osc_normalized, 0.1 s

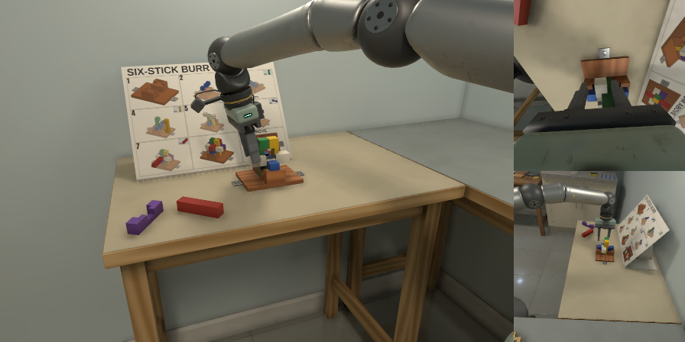R 718 227 76, 0 -21 -98, 100 0 0, 44. Camera -19 448 335, 89 -28 -37, -31 -95 -3

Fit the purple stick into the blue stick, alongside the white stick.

[-0.008, 0.006, 0.057, 0.000, 0.000, 0.000, 0.20]
